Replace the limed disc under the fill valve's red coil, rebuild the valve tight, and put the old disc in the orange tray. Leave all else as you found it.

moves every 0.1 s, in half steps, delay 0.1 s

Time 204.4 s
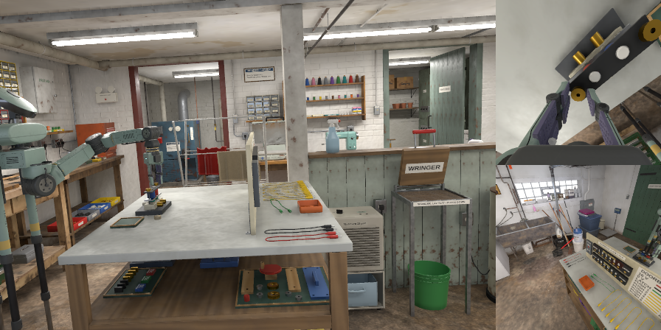C507 R376574739500600500428500431030e293524774

R500500500500514500500
R500500500500528500500
R500500500500560500500
R500500500500592500500
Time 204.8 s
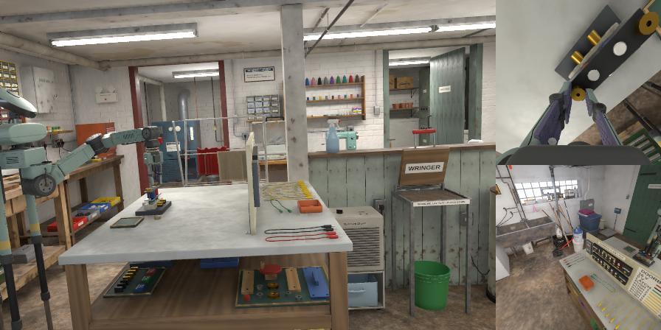C507 R376574739500600500421500439023e294525774

R500500500500606500500
R500500498500608500500
R500500498500610500500
R500500498500610500500
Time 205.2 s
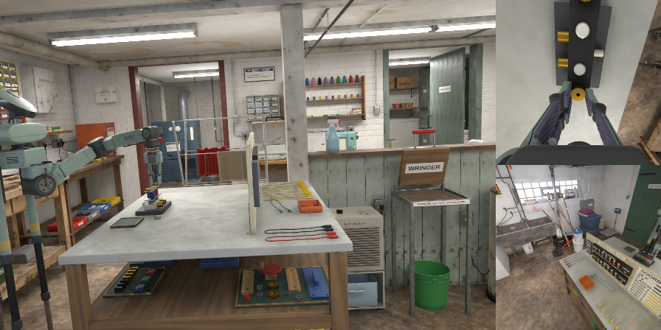C507 R376575740500600500400500507023e295530775

R500500498500608500500
R500500498500610500500
R500500498500606500500
R500500498500610502500e509530505
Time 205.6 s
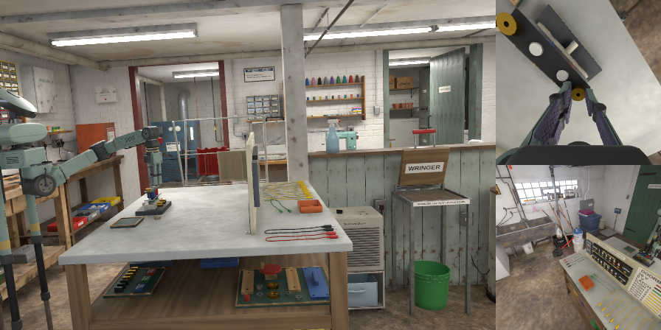C507 R376575740501600500436500577023e297535777

R500500498500610502500
R498500498498608500500e502500500
R498500498498608500500
R498500498500606500500
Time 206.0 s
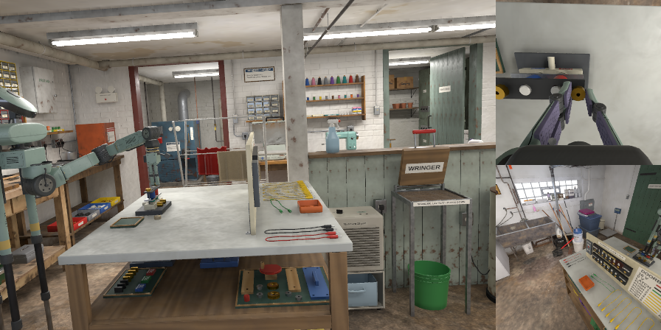C507 R376575739500600500512500599023e298538777

R498500498500608502500e500496498
R498500500500608502500e494486499
R498500500500608500500
R498500500500610500500
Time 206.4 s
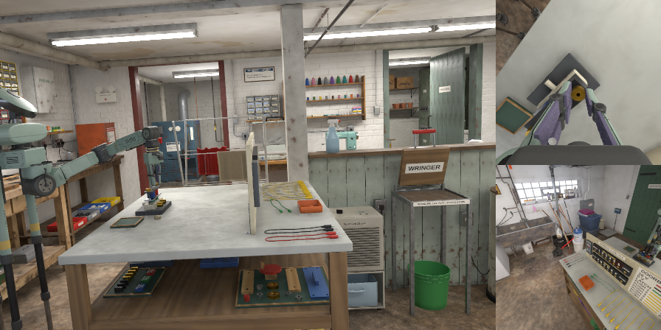C507 R376575739500600500579500562023e298538777

R498500500500606502500e500494498
R498500500500608502500
R500500500500608500500
R500500500500608500500e502504500
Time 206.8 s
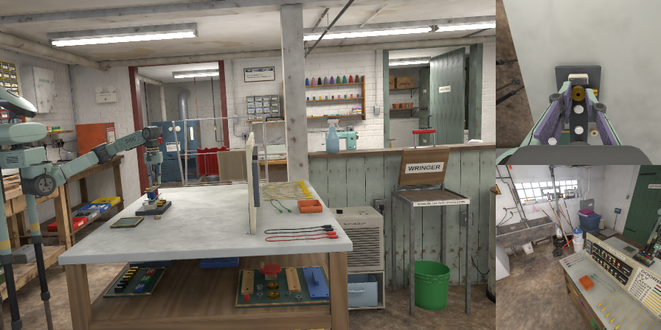C507 R376575739500600500599500485023e298538777

R500500500500608500500e497486496
R500500500500606500500
R500500500500608500500
R500500500500608500500e506508499
